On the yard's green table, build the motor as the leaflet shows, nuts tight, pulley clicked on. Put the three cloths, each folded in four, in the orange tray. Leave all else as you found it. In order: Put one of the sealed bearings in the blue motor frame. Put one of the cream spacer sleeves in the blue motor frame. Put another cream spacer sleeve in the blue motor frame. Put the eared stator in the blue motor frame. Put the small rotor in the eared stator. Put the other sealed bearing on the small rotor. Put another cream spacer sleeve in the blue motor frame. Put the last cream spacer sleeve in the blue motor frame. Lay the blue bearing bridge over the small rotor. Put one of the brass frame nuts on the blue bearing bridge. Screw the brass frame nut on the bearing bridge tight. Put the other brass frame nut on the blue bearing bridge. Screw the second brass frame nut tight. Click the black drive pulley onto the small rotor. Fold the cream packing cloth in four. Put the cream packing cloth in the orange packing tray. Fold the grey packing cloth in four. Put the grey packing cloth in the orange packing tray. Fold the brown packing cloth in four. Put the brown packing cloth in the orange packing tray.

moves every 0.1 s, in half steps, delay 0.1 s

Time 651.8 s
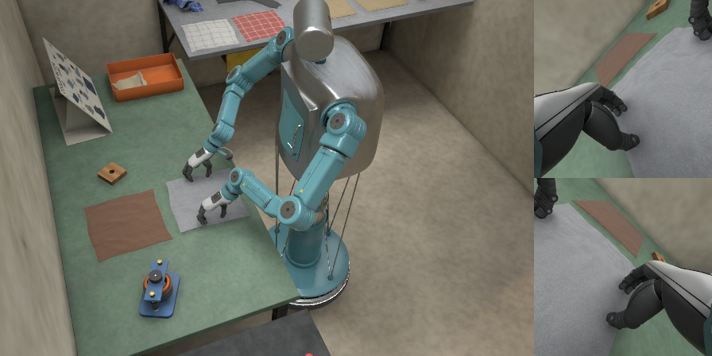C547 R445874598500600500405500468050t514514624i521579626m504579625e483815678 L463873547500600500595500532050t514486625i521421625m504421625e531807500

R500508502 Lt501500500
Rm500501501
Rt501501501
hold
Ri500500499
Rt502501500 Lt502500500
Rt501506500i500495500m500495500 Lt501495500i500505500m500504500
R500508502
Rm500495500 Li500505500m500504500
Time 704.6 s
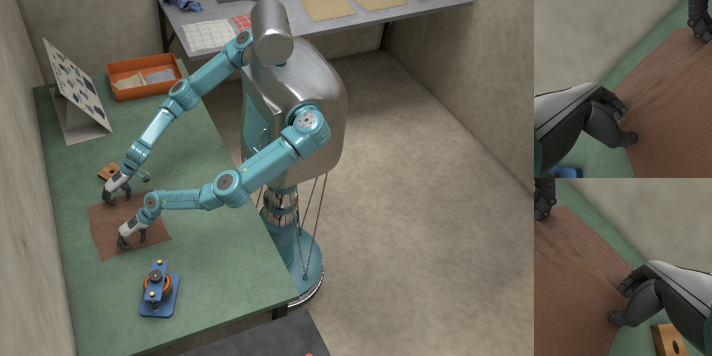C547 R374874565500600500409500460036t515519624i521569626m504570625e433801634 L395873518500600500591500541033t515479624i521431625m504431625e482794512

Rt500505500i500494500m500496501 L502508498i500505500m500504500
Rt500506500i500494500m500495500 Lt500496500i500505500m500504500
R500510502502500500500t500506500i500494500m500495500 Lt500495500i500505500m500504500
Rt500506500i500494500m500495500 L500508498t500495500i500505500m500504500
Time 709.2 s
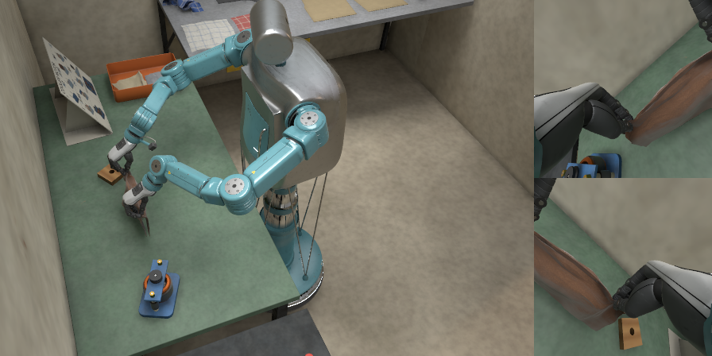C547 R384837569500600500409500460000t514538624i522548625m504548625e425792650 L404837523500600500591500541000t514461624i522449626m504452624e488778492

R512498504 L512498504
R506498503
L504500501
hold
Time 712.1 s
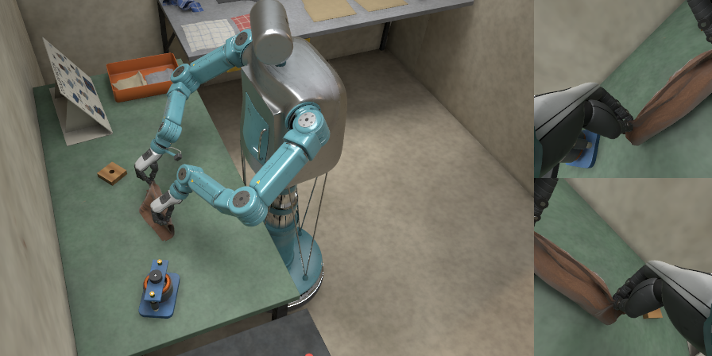C547 R402857577500600500409500460000t513538624i522548625m504548625e432803660 L423857531500600499591500541000t514461624i522449626m504452624e495789491

R532526515 L534526514
R534524516 L536524514
R536524516 L536524516
R536522516 L536522516e510512500
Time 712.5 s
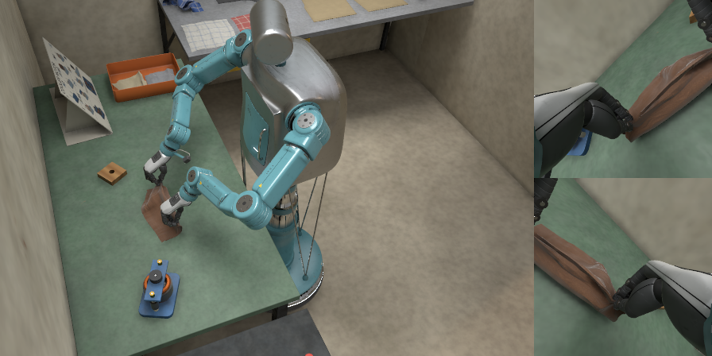C547 R411863581500600500409500459000t513538624i522548625m504548625e436807664 L431863535500600499591500541000t514461624i522449626m504452624e499794491

R536522516e510508516 L536520516e508510499
R536520516 L536518514
R536518516 L538518516
R534514516 L534516514
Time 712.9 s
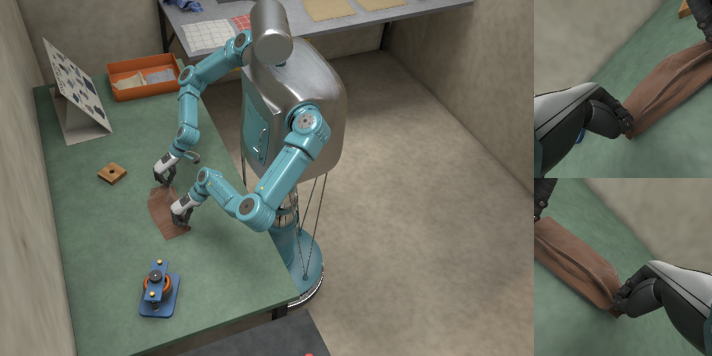C547 R417867584500600500409500460000t513538624i522548625m504548625e438809667 L438867538500600499591500541000t514461624i522449626m504452624e501796491

R530512515 L530514513
R524510512 L525510510
R521510509 L521508509
R515506506 L515506506
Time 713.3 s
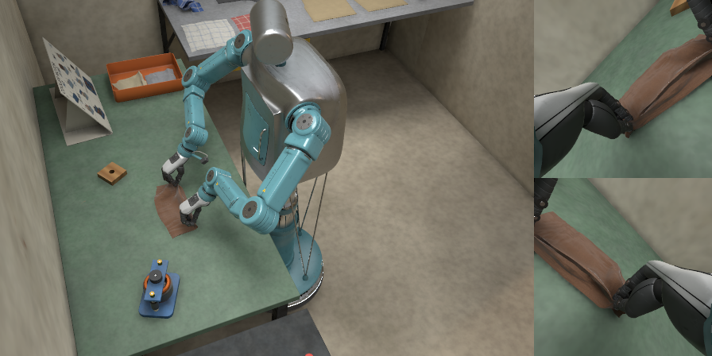C547 R424870587500600500409500460000t513538624i522548625m504548625e441812670 L445870541500600499591500541000t514461624i522449626m504452624e504800491

R509504506 L510504504
R506502503 L506504501
hold
hold
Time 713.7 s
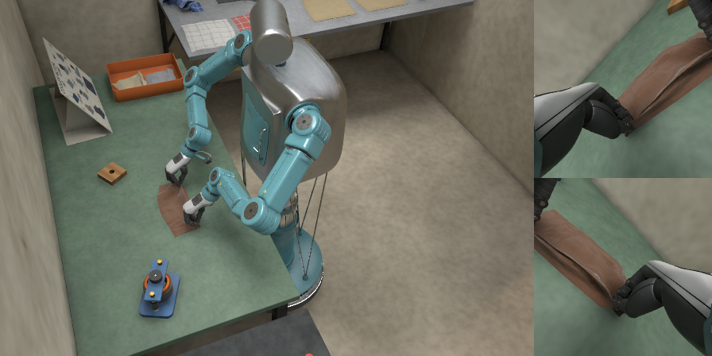C547 R426871588500600500409500460000t513538624i522548625m504548625e442812670 L447871542500600499591500541000t514461624i522449626m504452624e505800491

L500500500
Rt509546471i495468479m502484490 Lt509453470i495534479
R502502502t506535482i497479488m501492494 L504500501t506464481i497523487m501506495
R506500503t503509496i499504500m500508499 L508500503t503490495i499501497m501492499
R509500506t502489500i500516500m501517500 L510500504t501511500i499484500m500482501
R509500506t502485501i500521500m501519501 L508500503t501515500i500482499m500482501
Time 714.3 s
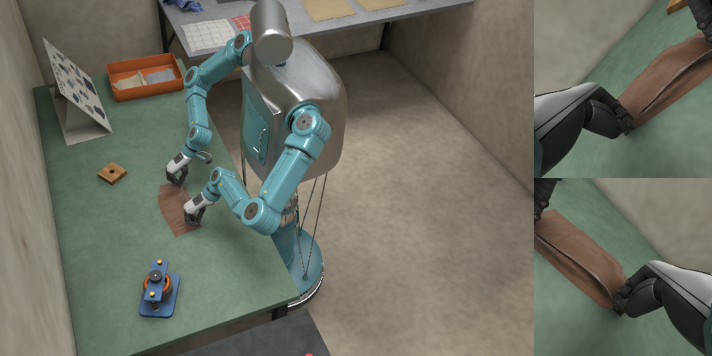C547 R427871588500600500409500460000t513539623i521550625m503551624e442812671 L447871542500600499591500541000t514461624i521448626m504449624e505801491

R508500503t502481502i500519499m501515501 L508500503t501518501i499483499m500485501
R508498503t500492501i500508500m500506500 L507498505t500509501i500493500m500495501e498496500
R508496503i500501500m500501500 L507496505t500502501i500499501
R508492503i500498501m500499500 L508492503i500502501
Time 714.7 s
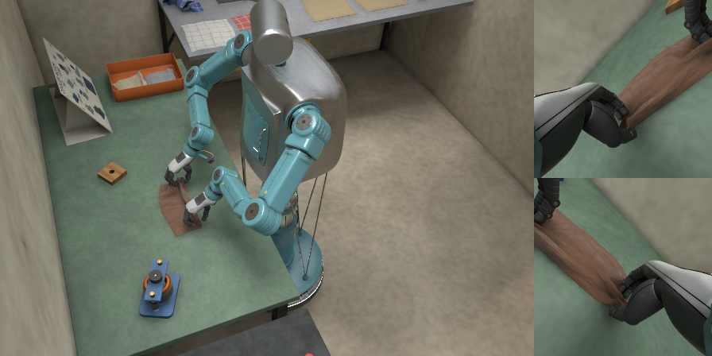C547 R429871589500600500409500460031t515524624i521570625m504570625e443812672 L449871543500600499591500541032t515476624i521430625m504430625e505800491

R506488501t500501500m500499500 L506488503i500502500m500501500
R506480501i500499500 L504480503
R504472501e489490502 L504472503
R502466500e486486502 L502466500
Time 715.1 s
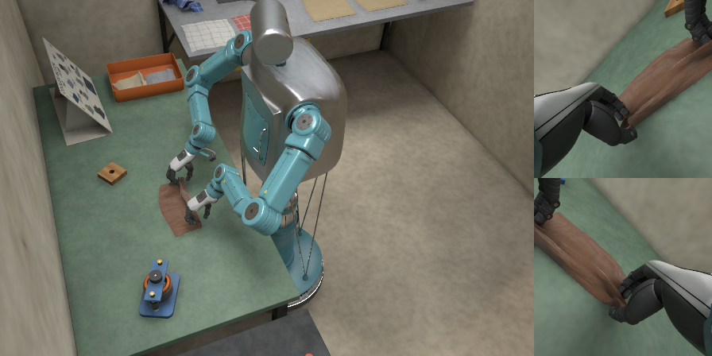C547 R430868590500600500409500460029t515525624i521568625m504569625e442811672 L450867543500600499591500541029t515475625i521432625m504431626e505799490

R500460500 L500460500
R500458500 L500458500
R500462500 L500462500
R500472500 L500470500
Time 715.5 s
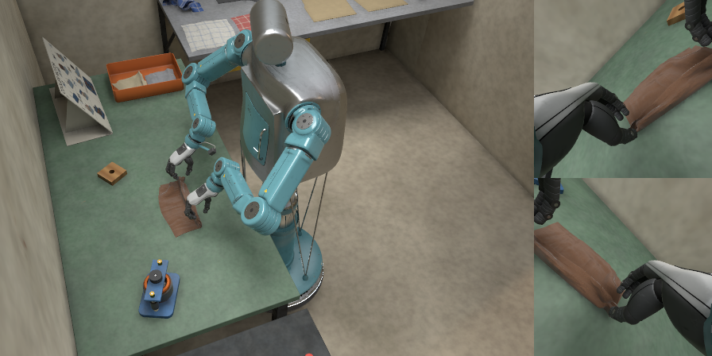C547 R430860590500600500409500459029t515525624i521568625m504569625e440809672 L451860543500600499591500541029t515475625i521432625m504431626e505797489

R500484500 L500484500
hold
L500500500
Le494494499
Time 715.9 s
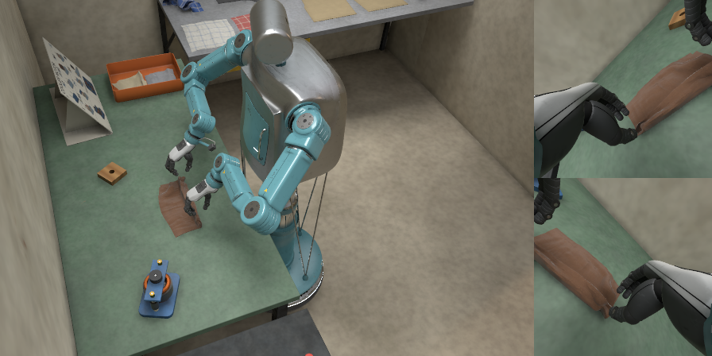C547 R430856590500600500409500460029t515525624i521568625m504569625e439808672 L451856543500600499591500541029t515475625i521432625m504431626e504796488

hold
hold
R500500498500496500500t500497500i500503500m500503500 L496500499500504500500t500502500i500497500m500498500
R503500496500492500500t500491500i500509500m500509500 L492500499500508500500t500508500i500492500m500492500
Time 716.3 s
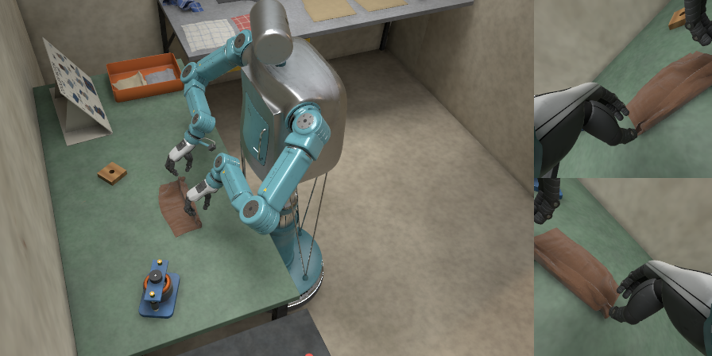C547 R430856590500600500409500460029t515525624i521568625m504569625e439809672 L451856543500600499591500541029t515475625i521432625m504431626e504795488

R503500494500488500500t500490500i500510500m500510500 L489500494500512500500t500510500i500489500m500490500
R503500492500484500500 L487500494500514500500i500492500
R504502488500480500500 L483500493500520500500
R504502486500476500500 L477500492500524500500
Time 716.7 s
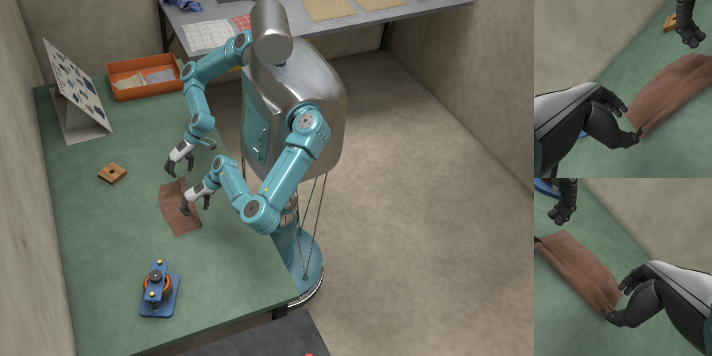C547 R431856588500600501412500452047t515516624i521578625m504578625e438808673 L449856543500600499594500533047t515484625i521422625m504422626e504793486

R506502485498472500500i500501500 L473500490500528500500
R507502483498468500500e487482506 L472502487502532500500
R507502483500466500500 L470502487502534500500
R507502483500466500500 L470502487500534498500
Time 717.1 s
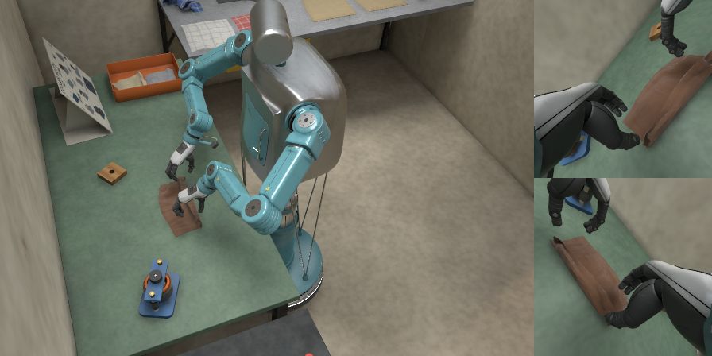C547 R432857585500600500426500433050t515515624i521579625m504579625e436804674 L442856540500600500600500510049t515485625i521421625m504421626e505787483

R507504483500466500500 L469500489500534500500e491468493
R505502483500466500500 L469500489500534500500
R505502481500466500500 L469500489500534500500
R507504483500468500500 L469500489502534500500
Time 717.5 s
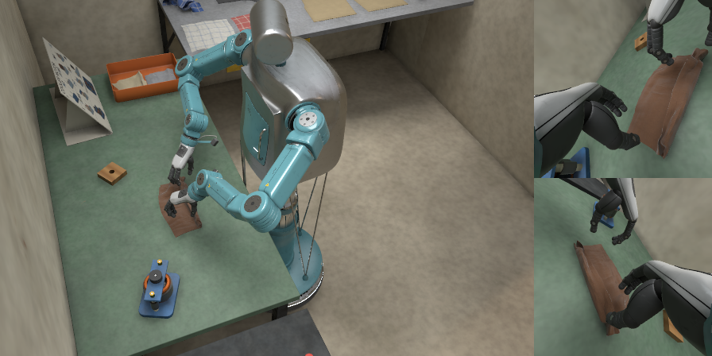C547 R434857581500600500445500416050t515514624i521579625m504579625e433801673 L436857538501600499599499485049t515485625i521421625m504421626e503781481

R507504481498468500500 L469500489502534500500
R507504483500466500500 L469502493500534500500
R507502483500466500500 L468502497500534500500
R505502483500466500500 L469502503500534500500
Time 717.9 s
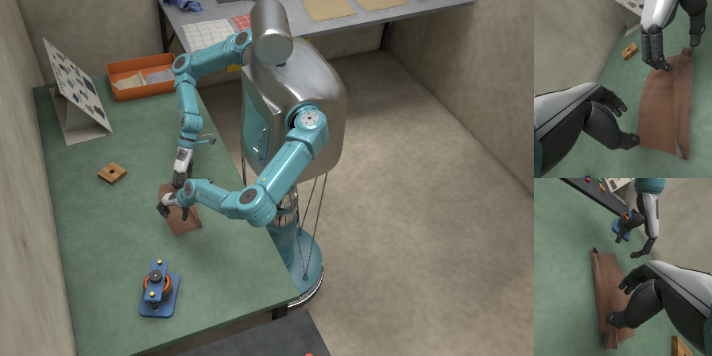C547 R435858578499600500465500406050t515514624i521579625m504579625e431799672 L430857536500600500593500463049t515485625i521421625m504421626e500776482

R505504483500466498500 L470504509500534500500
R507506483500466498500e479474476 L473504516500534500500
R507506483500466500500e480474475 L478504523500532500500e469494530
R505506483500466500500e482476473 L483504528500532500500
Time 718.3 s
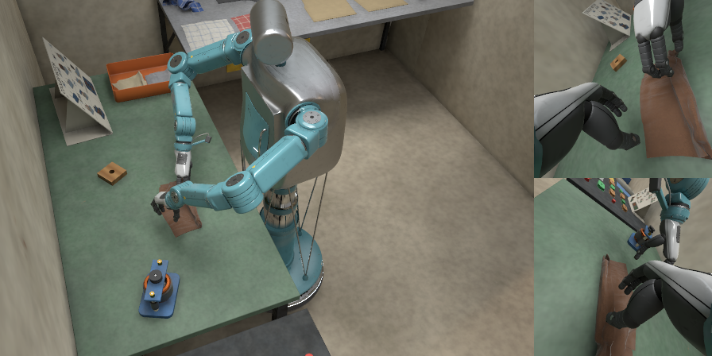C547 R436859573500600500493500400050t515514624i521579625m504579625e427793666 L423858538500600499579500439049t515485625i521421625m504421626e488768489

R505508483500468500500e484478471 L491508529500534498500
R505508483500468500500 L493506531500536500500
R504510485500466500500 L495506534500536500500
R504512485500466500500 L495506534500534500500
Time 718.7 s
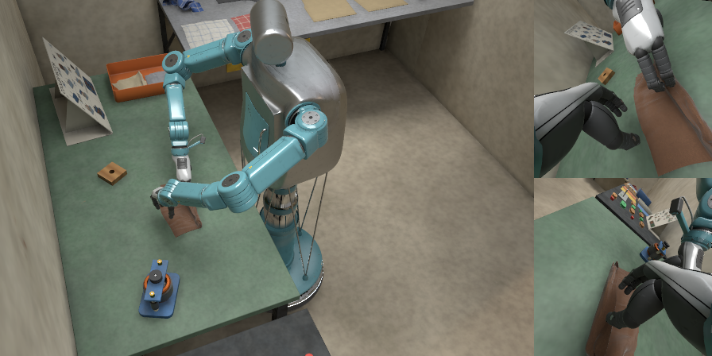C547 R437861570500600500514500401050t515514624i521579625m504579625e424789661 L421859544501600500564499423049t515485625i521421625m504421626e488775492

R504512486500466500500 L495510532502534500500
R502514488500468500500 L495512530502532500500
R502516490500480500500 L496514528500520502500
R501518492 L498518526
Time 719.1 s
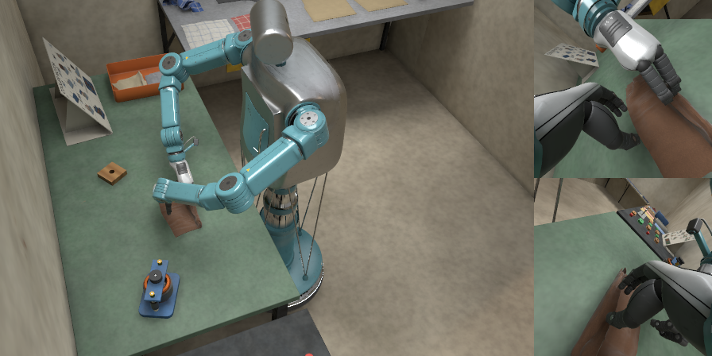C547 R438863567500600500538500407050t515514624i521579625m504579625e423787654 L420861551501600501543500410049t515485625i521421625m504421626e485783498

R501518494 L500522524
R501518494 L501526518500500500500
R501516496 L502526514
R500514498 L503524509
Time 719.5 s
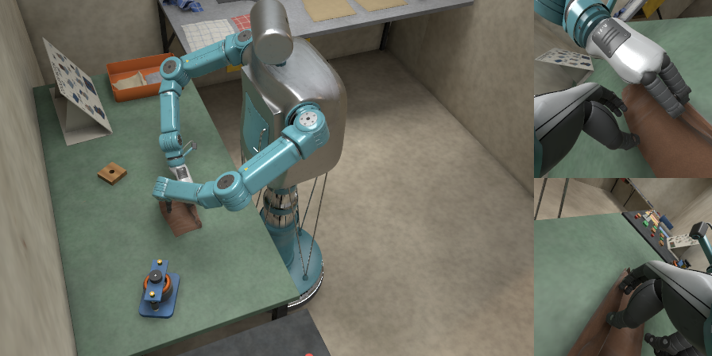C547 R438867566500600500540500409050t515514624i521579625m504579625e424790652 L420865556500600500540500408049t515485625i521421625m504421626e483786503

R500512500 L503518507e497506508
R500510500 L503516505
R498508498 L502512502
R498506498 L502510500
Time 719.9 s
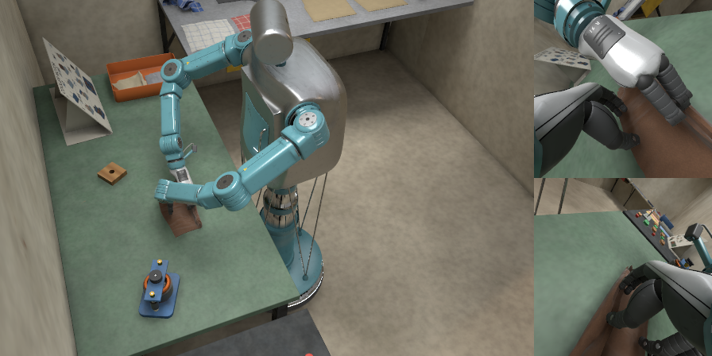C547 R438870565500600500540500409050t515514624i521579625m504579625e425792651 L420870557500600500540500408049t515485625i521421625m504421626e483789505

hold
hold
hold
R500502500 L500502500
R500506500 L500506500
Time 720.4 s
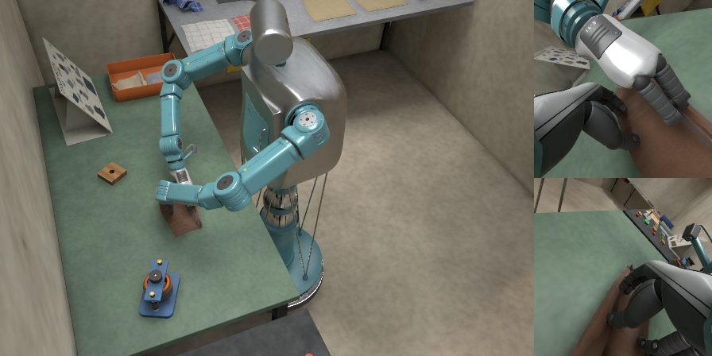C547 R438871565500600500540500409050t515514624i521579625m504579625e425792651 L420871557500600500540500408049t515485625i521421625m504421626e483789505

R500508500 L500508500
R500508500 L500508500
R500508500 L500508500
R500508500 L500508500
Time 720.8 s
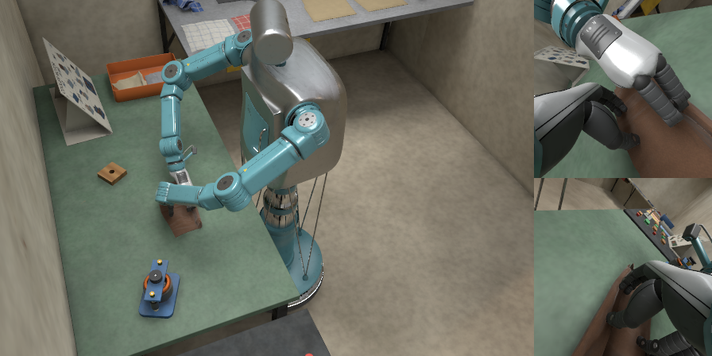C547 R438872565500600500540500409050t515514624i521579625m504579625e425793650 L420872557500600500540500409049t515485625i521421625m504421626e483790506

R500508500 L500508502
R500508500 L500508502
R500508500 L502508500m500499500
R500510500
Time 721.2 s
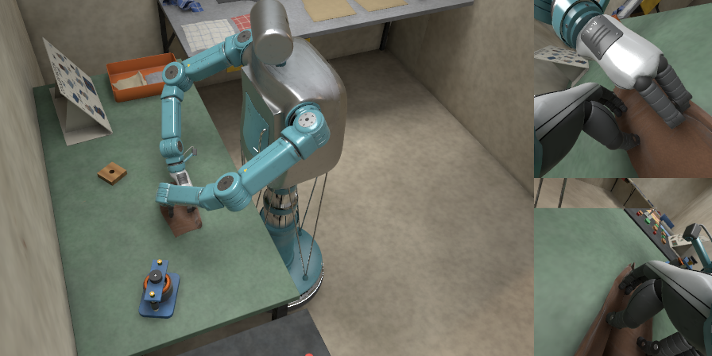C547 R438873565500600500540500408050t515514624i521579625m504579625e426794650 L420873558500600500540500408049t515486625i521422625m504422625e483791507

Lt500500499
L500510498i500498500
R500508502
Rm500501500 Li501498501
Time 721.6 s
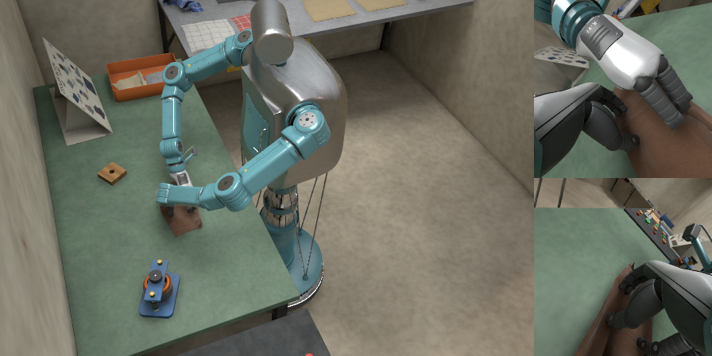C547 R438873565499600500540500408050t515513624i521579625m504579625e426794650 L420873558500600501540501409049t515486624i521422625m504421625e483792507

Rm500502501 Lm500498500
Rt500502500
Ri499501501 Li500497500
Rt500506500i500495500m500496500 L502508498t500495500i500505500m500504500
Rm500495500
Ri500494500m500495500 Lm500505500
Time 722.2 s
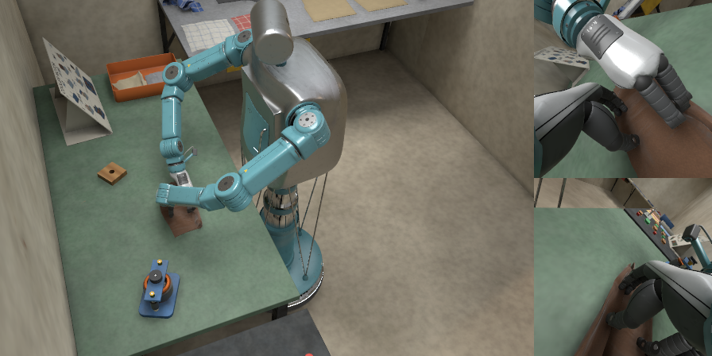C547 R438873565500600499540500408049t515514624i521578626m504578625e426794650 L420873558499600501540501409049t515485624i521422625m504421625e484792507

Rt500505500i500495500m500495500 L502510498t500496500i500505500m500504500
R500506502i500495500m500495500 Li500505500m500505500
Rt500505500i500495500m500495500 Lt500497500i500505500
R499508504t500505500i500495500m500495500 Lt500497500i500506500m500504500
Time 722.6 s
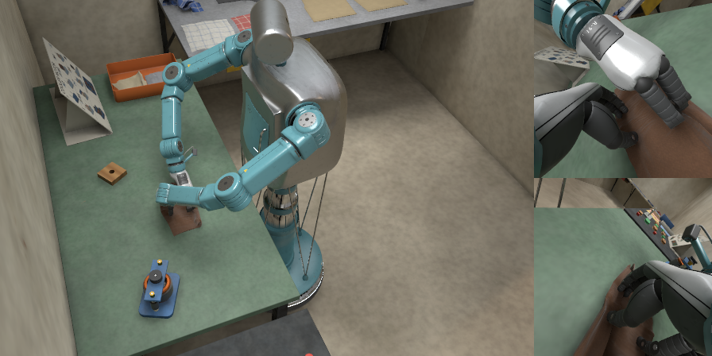C547 R438873565499600500540500408039t515517624i521571625m504571625e426794650 L420873558499600501540501409038t515480624i521426626m504428625e483792507

Rt500505500i500495500m500495500 Lt500497501m500504501
R500508502t500506500i500494500m500495500 L503508494t500497501i500506500m500504501
Rt500506500i500494500m500495500 L503510494t500496500i500506500m500505500
Rt500506500i500494500m500495500 Lt500495500i500506500m500506500
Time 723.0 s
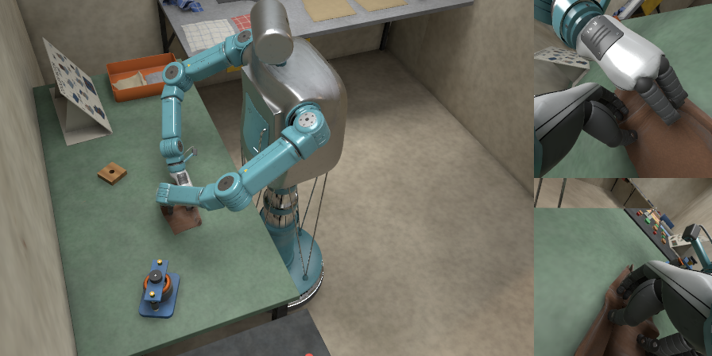C547 R438873565499600500540500408030t515520625i521566626m504565625e426794650 L420873558500600501540501409031t515477625i521430626m504432626e483792507

Rt501507500i500494500m500495500 Lt500494500i500507500m500506500
Rt501507500i500494500m500495500 Lt500495500i500507500m500506500
R500508502t501508500i500494500m500495500 L503510494t500495500i500507500m500506500
Rt500508500i500493500m500494500 Lt500495500i500502500m500506500
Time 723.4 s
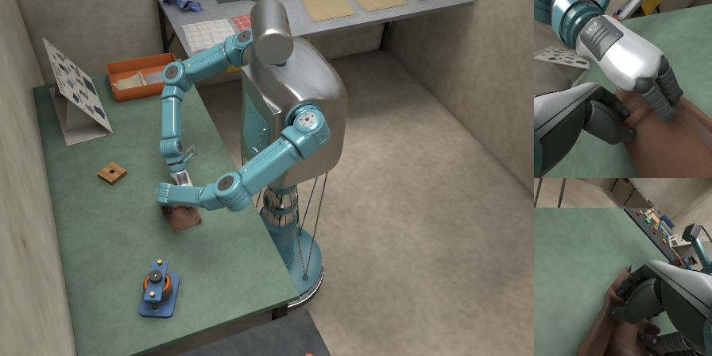C547 R438873565499600500540500408019t515525625i521559626m504560626e426794650 L420873558500600501540501409018t515471625i521436626m504440626e483792507

Rt500508499i500493499m500494499 Lt500495499i500501499m500506499
R500508502t500503499i500492499m500494500 L501510494t500495499i500500499m500506499
Ri500493499m500494500 L501508494t500495500m500506500
Ri500494499m500494500 Lm500505500
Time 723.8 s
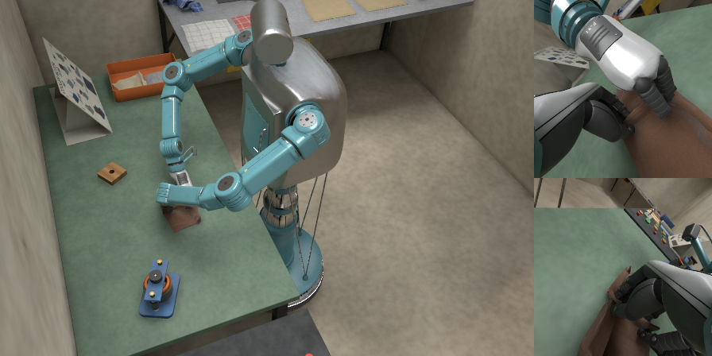C547 R438873565499600500540500408009t514529625i522552626m504554626e426794650 L420873558500600501540501409009t515465624i521437625m504447625e483792507

Rm500494499 L501508496t500496500m500505500
Rt502522493i498487494m501494496 Lt500495500i500499500m500505500
Rt505540482i496476487m501489492 Lt500494500
Rt508550471i495469480m502485489 Lm500500499
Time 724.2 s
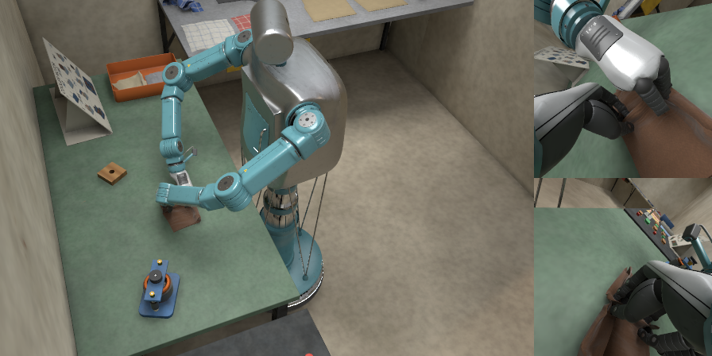C547 R438873565499600500540500408002t514531624i521547624m504549625e426794650 L420873558500600501540501408003t516463625i521438625m504451626e483791507

R502508502 Lt500488496i500506499m501505498
Lt503470485i499519493m501512493
R500508502t508549471i495469479m501482490 Lt506456472i498529487m502519490
L503508496t507454468i499526486m501520488
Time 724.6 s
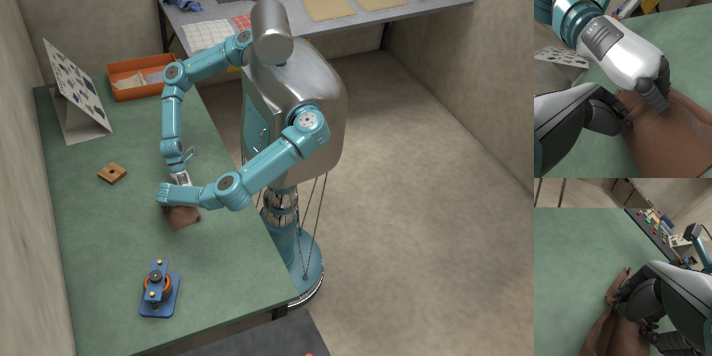C547 R438874565499600500540500408001t514532623i521547624m504550625e426794650 L420873558500600500540500408000t516458624i521444623m505451626e483791507

hold
Rt509550471m502481489
Li499526485
hold
Rt509550470
hold
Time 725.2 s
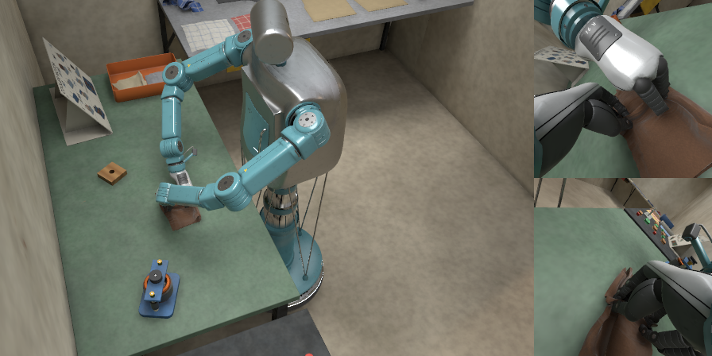C547 R438873565499600499540500408001t514533624i521547625m504549626e426794650 L420873558500600500540501408000t516458624i521444624m504452625e483791507

R500508502 L501506496
R500504502 L501502496
R500496502 L501494496
R500490502m502480488 L501486496
R500480500 L500478500
R500474500 L500474500i498527485
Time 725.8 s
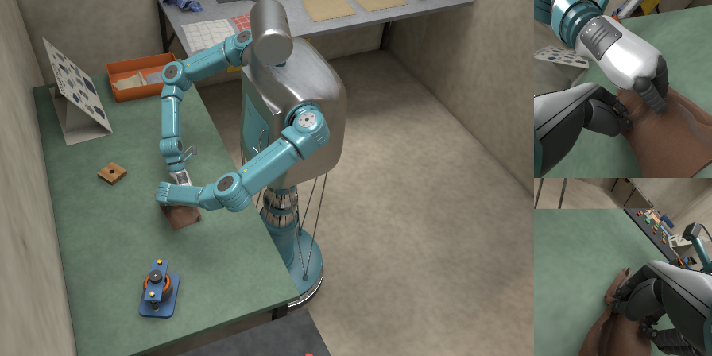C547 R438872565499600500540500408001t514533624i521547625m504550626e425792651 L420871557500600500540500408000t517457624i521444624m504452625e483790505

R500468500 L500470500
R500464500 L500464498
R500462500 L500460500t506454468
R500460500 L500460500
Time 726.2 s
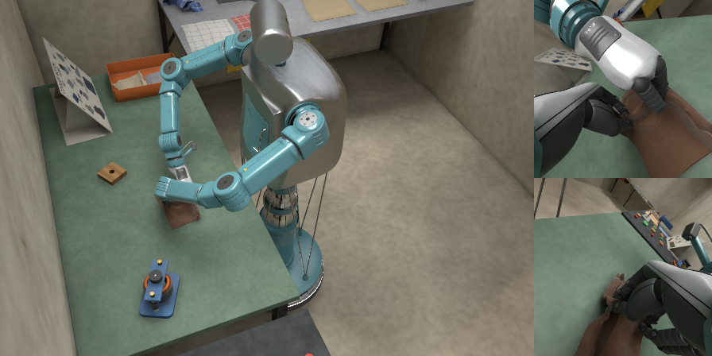C547 R438865565500600500540500408001t514533624i521547625m504550626e423789652 L420864557500600500540500409000t517458624i521444624m504452625e483785502

R500460500 L500462500e496470489
R500462500 L500460500
R500460500 L498460500
R500460500 L500462500
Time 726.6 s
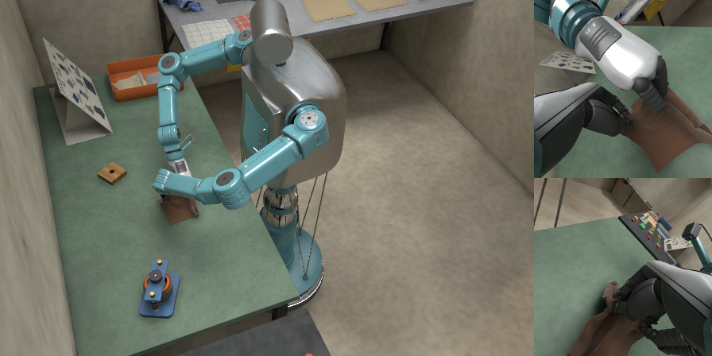C547 R438856565499600500540500408001t514533624i521547625m504550626e422784654 L420856558500600500540500409000t517457624i521444624m504452625e483778499

R500460502500496500500e491474505 L500460500500498500500
R499462504500490500500e491474503 L500458498500492500500
R499462504500486498500 L503460496500484500500
R501460506500482498500 L505462495500480498500
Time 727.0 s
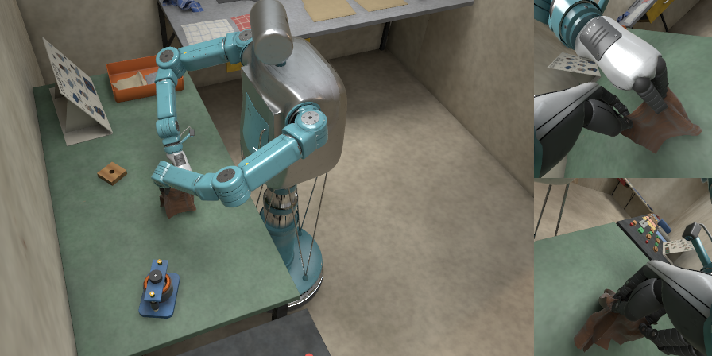C547 R438849565499600500543500410001t514533624i521547625m504550626e420780654 L421848557500600500543500410000t517457624i521444624m504452625e483774497

R501460508500478500500 L507460495500480498500e504450485
R502462511500476500500 L511462498500478500500
R504462511500478500500 L512462498500478500500
R506462511500478500500 L514462500500478500500
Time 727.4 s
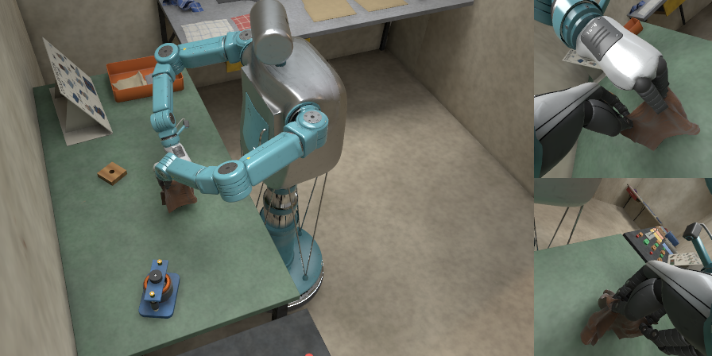C547 R438839567500600499558500419001t514533624i521547625m504550626e419776655 L422839557500600500558500418000t517457624i521444624m504452625e485761493

R508464511500478500500 L516462501500478500500
R510464514500478500500 L518464503500478500500
R512466516502478498500 L520464503500476498500
R514466516502478498500 L524466504500476498500e511458496
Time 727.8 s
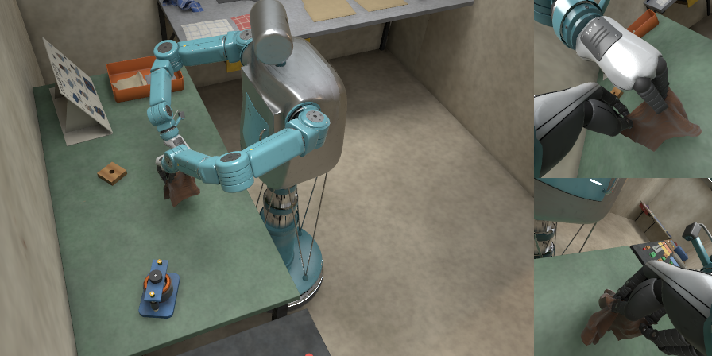C547 R440831570500600499570499429001t514533624i521547625m504550626e419773656 L426831557500600500570500429000t517457624i522444624m504452625e487750491

R514470514500478500500 L524468504500478500500
R512472512500480500500 L521472505500482500500
R510478512500484500500e498484500 L517478505500484498500
R509482509500488500500 L515482504500486498500
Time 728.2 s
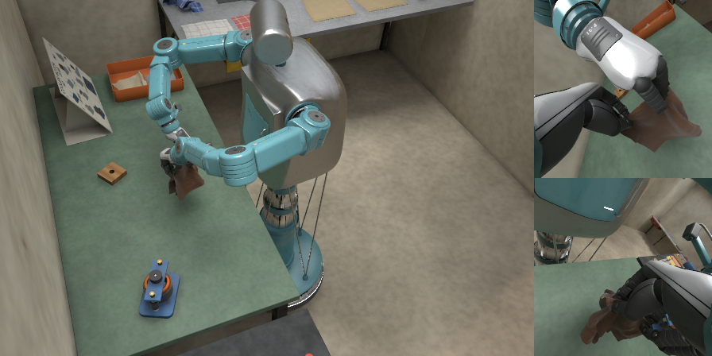C547 R442825573500600499580499439000t514533624i521547625m504550626e418772655 L430825558500600500579500439000t517457624i522444624m504453625e489746490

R507486509500490500500 L512486504500490500500
R505490505500492500500 L510490502500492500500
R504494503 L506492501
L502496500500498500500
